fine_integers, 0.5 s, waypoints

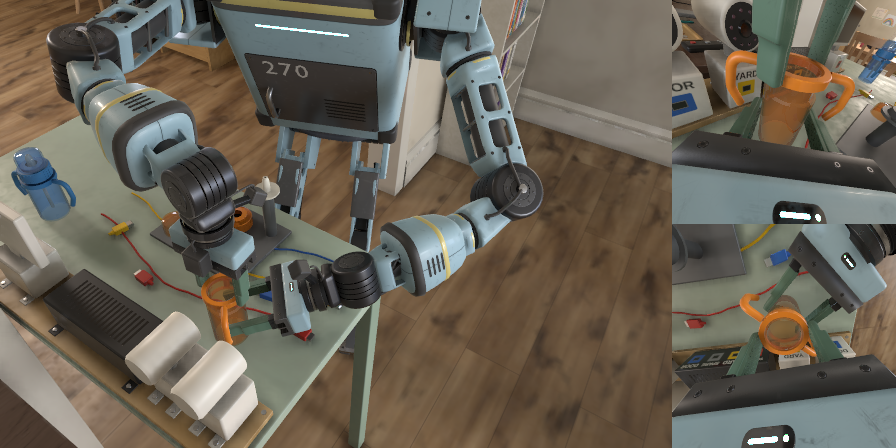R 571 -17 121, 0 -1 -100, 26 97 -1, 64. L 568 -11 56, 37 -90 -21, -92 -38 0, 59. Base. Camera 1013 259 739, -70 -16 -70, -23 97 1
57070,-1730,12076,-4136,-31116,190,6392,56818,-1149,5602,16791,-11217,13504,5889,0,0,0

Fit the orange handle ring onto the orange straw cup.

57175,-1728,10791,-4117,-31168,145,5500,56843,-1132,5612,16799,-11218,13511,5300,-15,-5,-2
